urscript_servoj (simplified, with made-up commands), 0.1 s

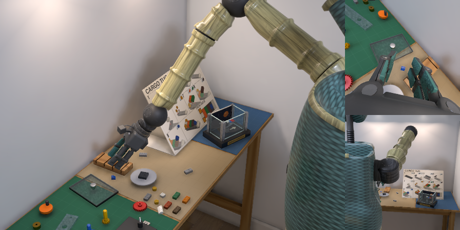R joints 118 13 28 103 16 12 -62, 835 -1 105, 50 40 -77, 63 -78 0, 42. Torso joints 702. Base. Camera -68 1049 1116, 45 -73 -52, -85 -53 0
servoj([2.0647, 0.2306, 0.4808, 1.7923, 0.2861, 0.2127, -1.0750])
rq_move(159)
set_torso([0.702])
set_base([0.000, 0.000, 0.0000])

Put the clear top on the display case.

servoj([2.0081, 0.1770, 0.5145, 1.6820, 0.2379, 0.1241, -1.0970])
